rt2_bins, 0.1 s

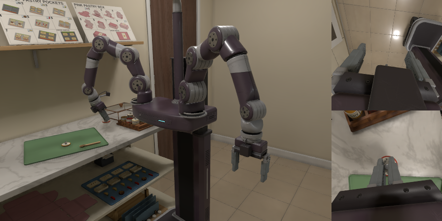R 159 -428 101, -42 4 -91, 7 100 1, 12. L 173 528 97, 0 0 -100, 0 -100 0, 94. Base. Camera 885 858 542, -67 -69 -27, -71 71 -4

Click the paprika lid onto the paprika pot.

0 116 125 128 128 128 114 254 128 128 128 128 128 128 0 128 128 128
